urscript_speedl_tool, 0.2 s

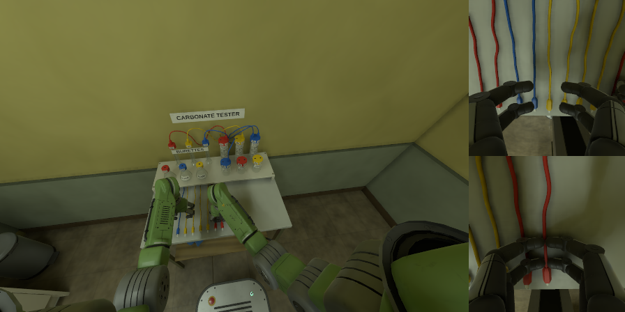R -67 832 335, 0 100 0, 99 0 14, 0, tips 18 -11 132, 18 6 132, -18 8 132, -18 -10 132. L -259 772 325, 0 100 1, 99 0 13, 38, tips 18 27 131, 18 -27 130, -18 -27 131, -18 28 131. Base. Camera 831, 0 73 69, 100 0 0

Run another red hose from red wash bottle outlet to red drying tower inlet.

speedl(in_tool([0.004, 0.009, -0.064, 0.00, 0.00, 0.00]), a=5) # right
rq_move(254) # right
set_thumb([0.000, 0.012, -0.001]) # right
set_index([0.000, -0.009, -0.003]) # right
set_middle([0.000, -0.011, -0.002]) # right
set_ring([0.000, 0.000, 0.000]) # right
speedl(in_tool([-0.001, 0.001, 0.004, 0.00, 0.00, 0.00]), a=5) # left
rq_move(178) # left
set_thumb([0.000, 0.000, 0.000]) # left
set_index([0.000, 0.000, 0.000]) # left
set_middle([0.000, 0.000, 0.000]) # left
set_ring([0.000, 0.000, 0.000]) # left
set_base([0.000, 0.000, 0.00])
